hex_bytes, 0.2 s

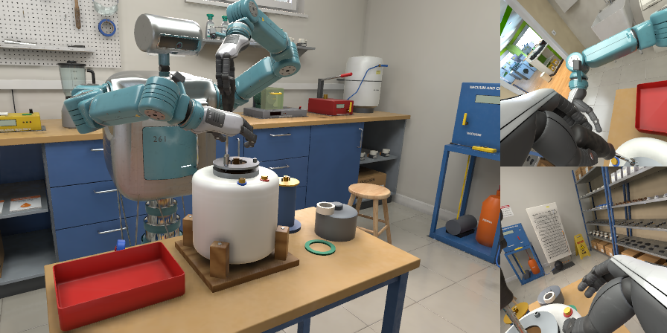R -33 154 835, 20 57 79, 97 0 -24, 46, tips 15 17 124, 22 78 125, 4 77 125. L -60 41 924, 0 100 0, 21 0 98, 26, tips 8 -23 124, 20 -63 125, 4 -66 126. Base. Camera 1243, 1 26 97, 100 -3 0

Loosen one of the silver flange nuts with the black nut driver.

80080080080080080084F800800800800800800800800800800800800800800800B227FF81D8028057E18027FF7E1804800800800
